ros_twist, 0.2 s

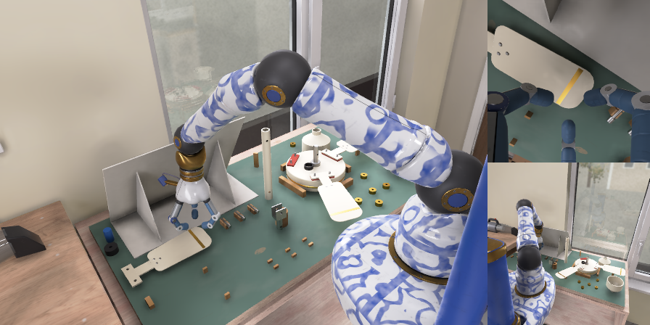R 542 279 90, 0 11 -99, 2 -99 -11, 41, tips 0 -28 133, 25 14 133, -25 14 133. Base. Camera -174 575 733, 72 -47 -52, -58 -81 -8

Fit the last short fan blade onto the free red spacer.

twist: {linear: {x: 0.000, y: 0.000, z: 0.000}, angular: {x: 0.00, y: 0.00, z: 0.00}}
gripper: {position: 0.041}
thumb: {thumb_x: 0.000, thumb_y: 0.000, thumb_z: 0.000}
index: {index_x: 0.000, index_y: 0.000, index_z: 0.000}
middle: {middle_x: 0.000, middle_y: 0.000, middle_z: 0.000}
cmd_vel: {linear: {x: 0.004, y: 0.098}, angular: {z: 0.00}}
